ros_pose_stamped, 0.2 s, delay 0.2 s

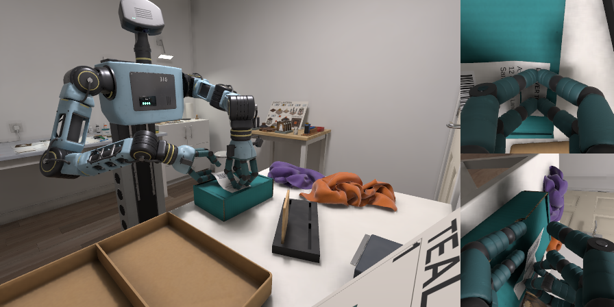R 454 -26 104, 34 84 -43, 15 40 90, 20, tips 19 -19 131, 19 18 131, -19 18 131, -19 -23 132. L 571 -22 78, 1 0 -100, 99 -12 0, 0, tips 18 6 129, 19 -6 129, -19 -6 129, -19 6 129. Base. Camera 947 -509 331, -63 73 -25, 76 65 -1
right_pose: {position: {x: 0.4544, y: -0.0259, z: 0.1040}, orientation: {x: 0.160, y: 0.829, z: 0.525, w: 0.106}}
right_gripper: {position: 0.0203}
right_thumb: {thumb_x: 0.0187, thumb_y: -0.0187, thumb_z: 0.1314}
right_index: {index_x: 0.0186, index_y: 0.0178, index_z: 0.1313}
right_middle: {middle_x: -0.0186, middle_y: 0.0182, middle_z: 0.1313}
right_ring: {ring_x: -0.0186, ring_y: -0.0231, ring_z: 0.1320}
left_pose: {position: {x: 0.5705, y: -0.0222, z: 0.0785}, orientation: {x: 0.749, y: 0.662, z: 0.003, w: 0.001}}
left_gripper: {position: 0.0000}
left_thumb: {thumb_x: 0.0183, thumb_y: 0.0063, thumb_z: 0.1289}
left_index: {index_x: 0.0186, index_y: -0.0060, index_z: 0.1291}
left_middle: {middle_x: -0.0186, middle_y: -0.0059, middle_z: 0.1291}
left_ring: {ring_x: -0.0186, ring_y: 0.0065, ring_z: 0.1288}
base: {forward: 0.0000, left: 0.0000, turn_left: 0.000}

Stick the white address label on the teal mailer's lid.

right_pose: {position: {x: 0.4104, y: -0.0568, z: 0.1244}, orientation: {x: 0.160, y: 0.830, z: 0.525, w: 0.104}}
right_gripper: {position: 0.0298}
right_thumb: {thumb_x: 0.0187, thumb_y: -0.0222, thumb_z: 0.1314}
right_index: {index_x: 0.0186, index_y: 0.0232, index_z: 0.1313}
right_middle: {middle_x: -0.0186, middle_y: 0.0233, middle_z: 0.1313}
right_ring: {ring_x: -0.0186, ring_y: -0.0234, ring_z: 0.1306}
left_pose: {position: {x: 0.5697, y: -0.0211, z: 0.0718}, orientation: {x: 0.749, y: 0.663, z: 0.000, w: -0.001}}
left_thumb: {thumb_x: 0.0183, thumb_y: 0.0069, thumb_z: 0.1299}
left_index: {index_x: 0.0186, index_y: -0.0045, index_z: 0.1291}
left_middle: {middle_x: -0.0186, middle_y: -0.0043, middle_z: 0.1292}
left_ring: {ring_x: -0.0186, ring_y: 0.0051, ring_z: 0.1288}
base: {forward: 0.0000, left: 0.0002, turn_left: 0.000}
